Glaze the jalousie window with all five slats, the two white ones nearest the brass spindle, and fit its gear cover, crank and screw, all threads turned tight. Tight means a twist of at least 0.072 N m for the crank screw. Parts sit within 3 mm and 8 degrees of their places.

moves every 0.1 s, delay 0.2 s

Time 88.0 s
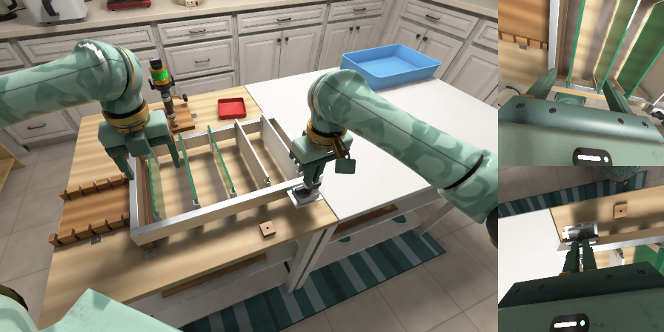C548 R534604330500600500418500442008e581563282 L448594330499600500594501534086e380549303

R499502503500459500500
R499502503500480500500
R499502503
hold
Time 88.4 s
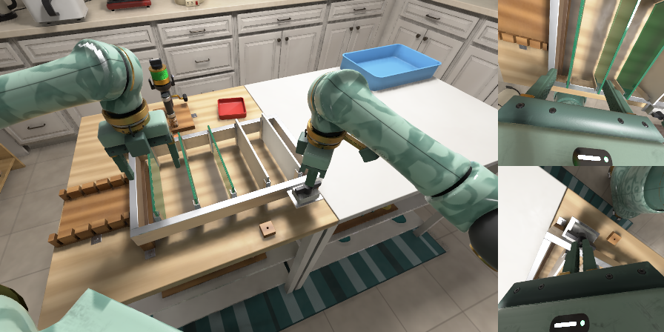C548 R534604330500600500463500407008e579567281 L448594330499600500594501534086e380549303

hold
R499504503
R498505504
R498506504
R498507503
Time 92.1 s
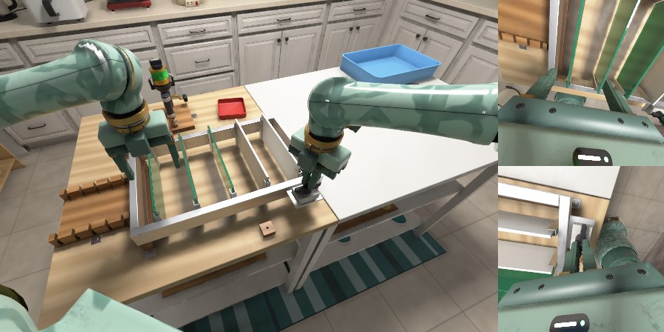C548 R534607330501600500552499414008e580532286 L448594330499600500594501534086e380549304

R496503503500533501500
hold
hold
hold
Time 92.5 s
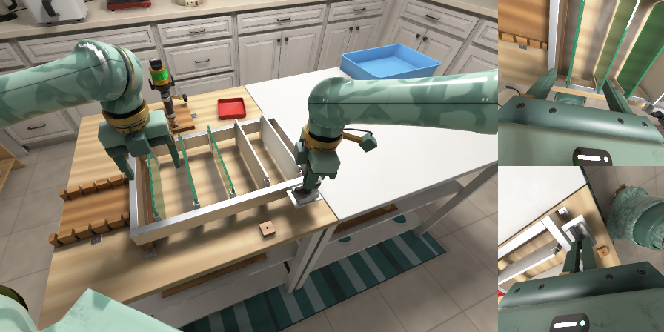C548 R534607330501600500505500400008e578528286 L448594330499600500594501534086e380549304

R497503503500500501510
R496503503500500501507
hold
hold
R501501502499488500500
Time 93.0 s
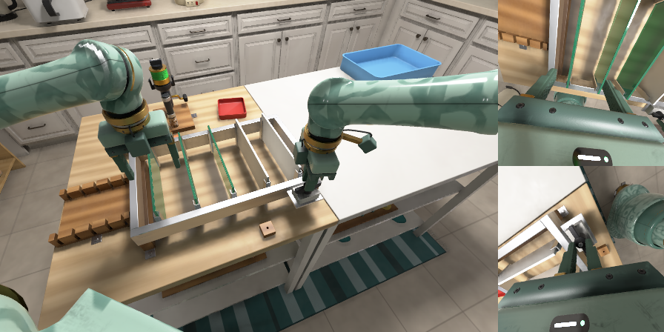C548 R533607330500600500505500400015e578528286 L448594330499600500594501534086e380549303

R500502503500465500500
R500502504500450500500
R500502503500446500500
R500502503500445500500
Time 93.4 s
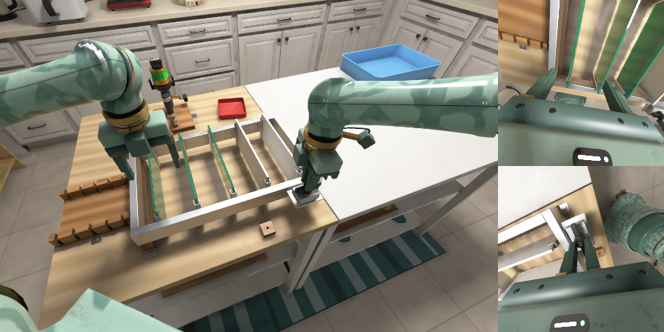C548 R533607330500600500548500412015e580532286 L448594330499600500594501534086e380549303

R500502503500445500500
R500503503500445500500
R499503503500445500500
R499502503501445500500
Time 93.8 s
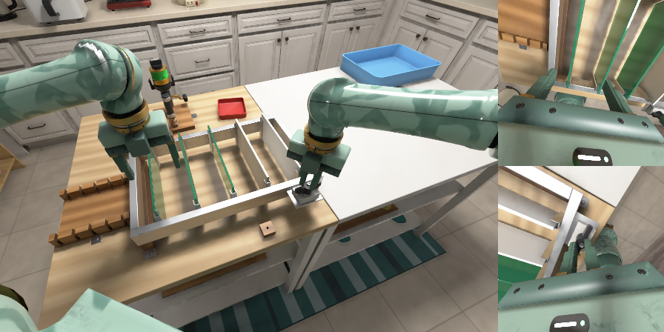C548 R533607330500600499597500476015e582538285 L448594330499600500594501534086e380549303

R500502503501445500500
R500502503500445500500
R499502503500445499500
R499502503500445499500
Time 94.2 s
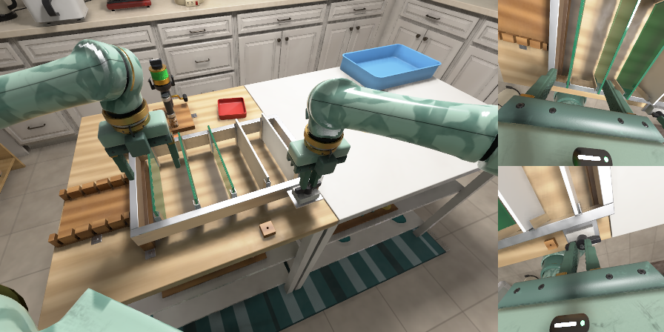C548 R533607330500600500588500547015e584545285 L448594330499600500594501534086e380549303

R499502503500445500500
R500502503500445500500
R500502503500445500500
R499502503500445500500
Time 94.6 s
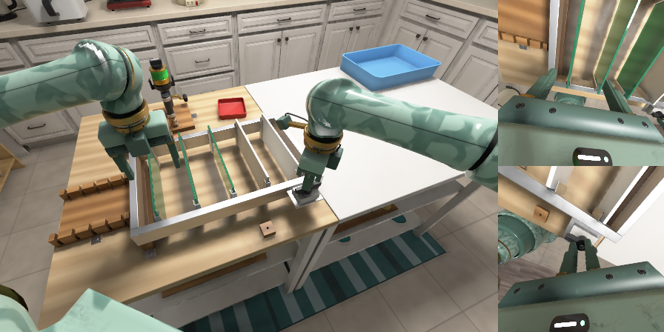C548 R533607330500600500524500597015e583550284 L448594330499600500594501534086e380549303

R499502503500444500500
R500502503500445500500e513516491
R500503503500445500500
R499503503500445500500
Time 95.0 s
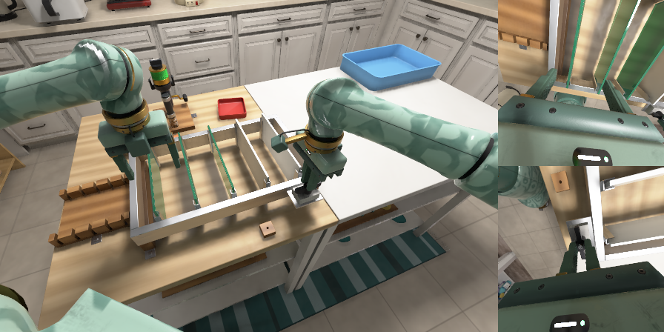C548 R533607330500600500444500583015e583556283 L448594330499600500594501534086e380549303

R499502503500445500500
R499502503501445500500
R499502502500445500500
R499502502500445500500
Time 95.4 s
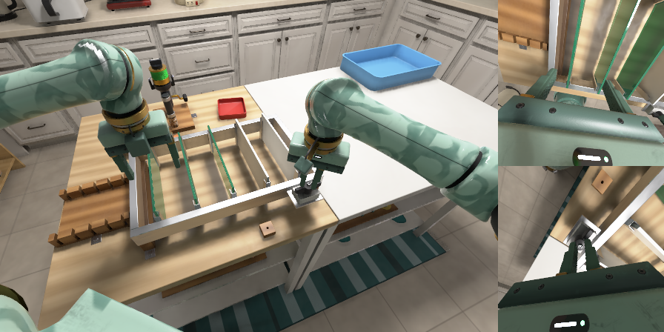C548 R533607330500600500400500503015e581562282 L448594330499600500594501534086e380549303

R499502503500445500500
R499502503500445500500e509516490
R499502504500445500500
R500502504500458500500
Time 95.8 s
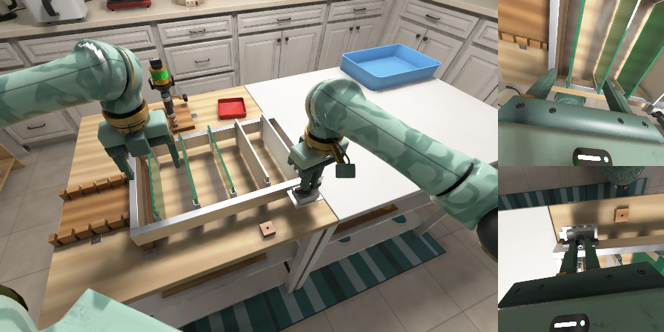C548 R533607330500600500424500435015e579567281 L448594330499600500594501534086e380549303

R500502503500480500500
R499502503500495500500
hold
hold
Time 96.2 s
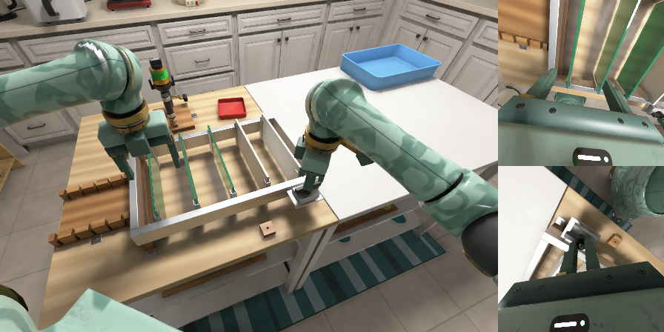C548 R533607330500600500464500407015e578570281 L448594330499600500594501534086e380549303

R499502503500501500485
hold
hold
hold
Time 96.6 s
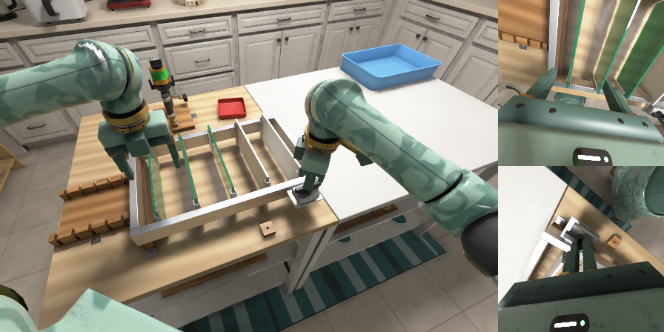C548 R533607330500600500463500407008e578570281 L448594330499600500594501534086e380549303

R499502503500504500500
R499502503500523500500
R499502503500544500500
R499502503500553500500
R499502503499554500500e520491495
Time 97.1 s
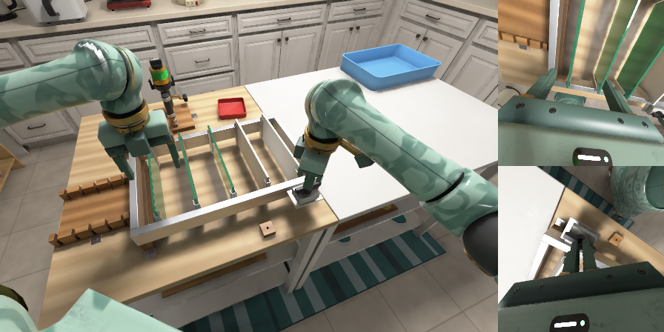C548 R533607330500600500434500425008e579567281 L448594330499600500594501534086e380549303

R499502503499555500500
R499502503500555500500
R498501503500555500500
R498501503500555500500
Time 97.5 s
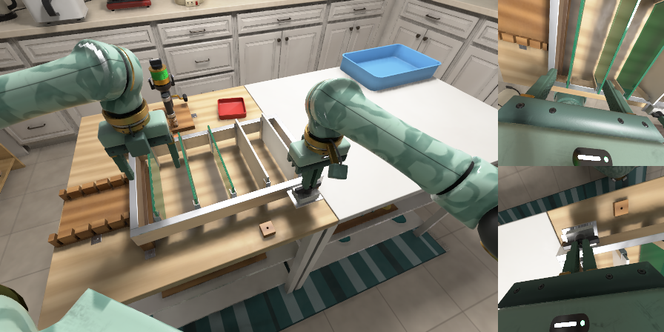C548 R533607330500600500400500498008e581562282 L448594330499600500594501534086e380549304

R498501503500555500500
R498501503500555500500
R498501503500555500500
R497501503500555500500
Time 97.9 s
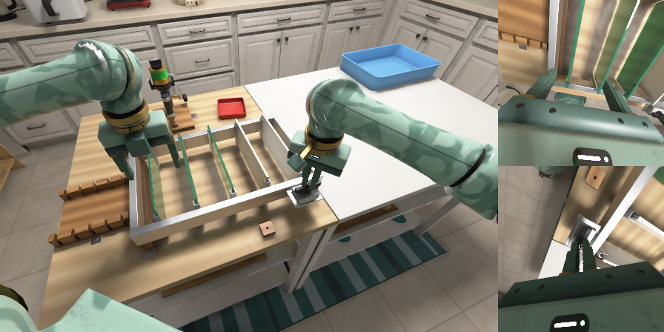C548 R533607330500600500425500566008e583556283 L448594330499600500594501534086e380549303

R497501503500555500500
R497501503500555500500
R497501503499555501500
R497501503499555501500
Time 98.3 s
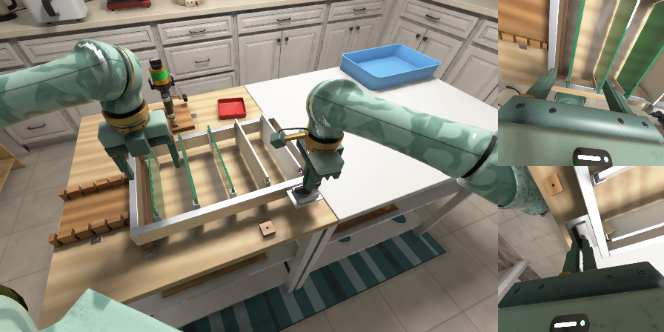C548 R534607330501600500509500600008e583550284 L448593330499600500594501534086e380549304

R497501503500555500500e516488494
R497501503500555500500
R497501503500555500500
R497501503500554500500
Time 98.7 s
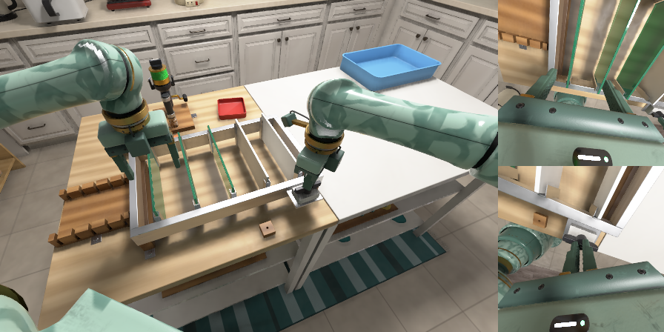C548 R534607330500600500573500568008e583545285 L448593330499600500594501534086e380549304

R497501503500555500500
R497501503500555500500
R497501503500555500500
R497501503500555501500
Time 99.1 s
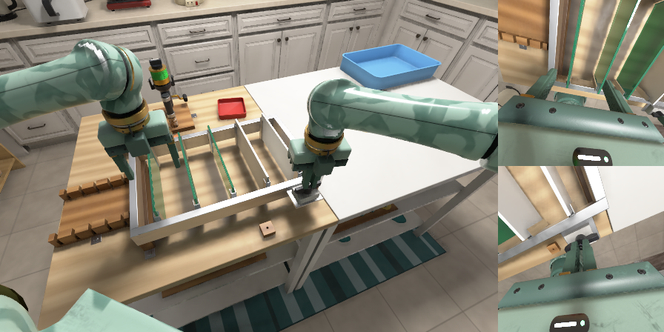C548 R534607330501600500600499491008e582539285 L448593330499600500594501534086e380549303

R497501503500555501500
R497501503499555500500
R496501503499555500500
R496501503500551500500
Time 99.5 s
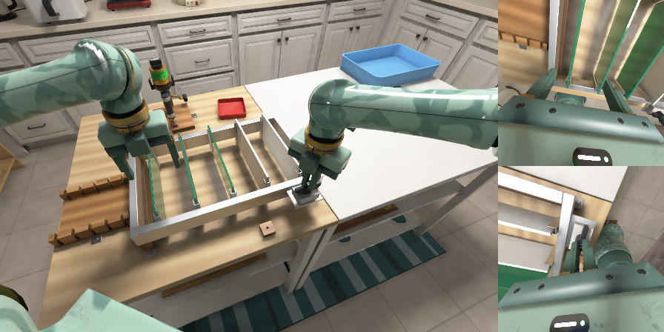C548 R534607330500600500552500414008e580533286 L448593330499600500594501534086e380549303

R497501503500532500500
hold
hold
hold
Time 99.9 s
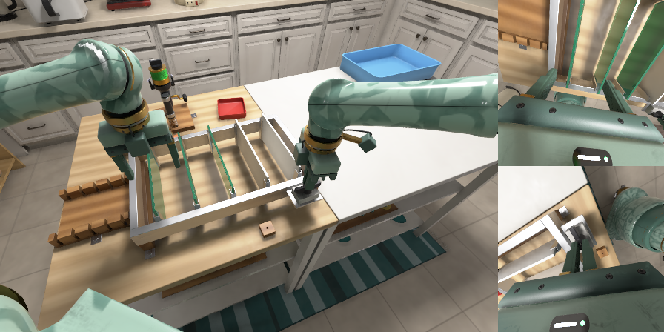C548 R534607330500600500505500400008e579529286 L448593330499600500594501534086e380549303

R497501503500500500510
R497501503500500500507
R498501503
hold
